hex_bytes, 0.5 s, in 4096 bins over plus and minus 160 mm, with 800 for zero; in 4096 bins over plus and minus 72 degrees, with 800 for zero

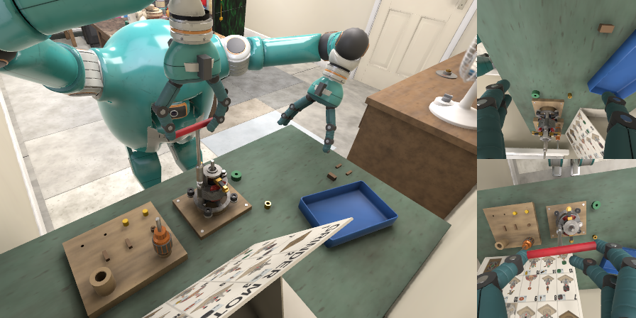R -59 269 404, 0 100 -3, 82 2 57, 73, tips 0 -48 145, 12 58 146, -12 25 144. L 202 396 587, -33 91 -27, 63 0 -77, 126, tips 0 75 145, 12 -74 147, -12 -74 147. Base. Camera 526, 4 65 76, 100 -7 0

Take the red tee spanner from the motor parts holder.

7FB8118378008008008AB800800800800800800800800800800800800800800800000800800800800800800800800800800800800
